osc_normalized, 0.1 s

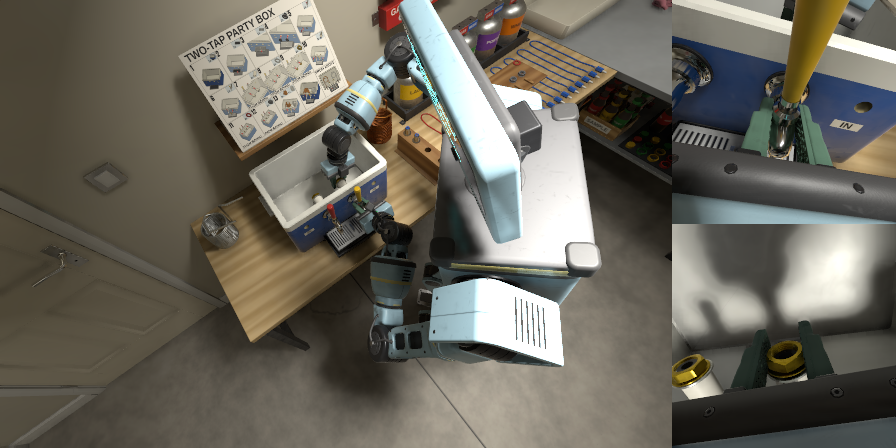R 461 -234 145, 10 10 -99, -68 -72 -14, 30. L 363 -144 163, 69 -63 -36, -67 -74 0, 23. Base. Camera 175 386 1079, 24 -42 -87, -96 -22 -16

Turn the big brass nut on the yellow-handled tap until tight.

[-0.010, -0.009, 0.004, -0.168, 0.165, -0.002, 1.00, 0.000, 0.000, 0.000, 0.000, 0.000, 0.000, 1.00, 0.000, 0.000, 0.000]
